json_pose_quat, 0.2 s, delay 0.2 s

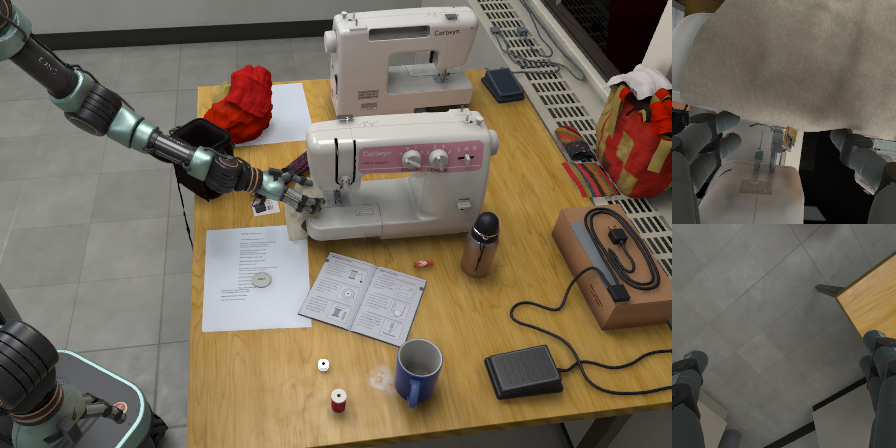R 656 -238 1177, 0 0 -100, 0 100 0, 126, tips 0 -75 146, 12 74 147, -12 74 147. L 563 588 940, 68 58 -45, -68 72 -10, 76, tips 0 49 145, 12 -44 146, -12 -45 146. Camera 1112 -395 1984, -31 63 -72, 89 46 2
{"right": {"position": [0.656, -0.238, 1.177], "rotation": [0.001, 0.000, -1.000, 0.000], "gripper": 0.126, "thumb": [0.000, -0.075, 0.146], "index": [0.012, 0.074, 0.147], "middle": [-0.012, 0.074, 0.147]}, "left": {"position": [0.563, 0.588, 0.940], "rotation": [0.503, -0.340, 0.780, 0.155], "gripper": 0.076, "thumb": [0.000, 0.049, 0.145], "index": [0.012, -0.044, 0.146], "middle": [-0.012, -0.045, 0.146]}}

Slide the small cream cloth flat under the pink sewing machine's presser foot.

{"right": {"position": [0.657, -0.238, 1.176]}, "left": {"position": [0.564, 0.591, 0.937], "rotation": [0.505, -0.340, 0.778, 0.156], "gripper": 0.073, "thumb": [0.000, 0.045, 0.145], "middle": [-0.012, -0.045, 0.147]}}
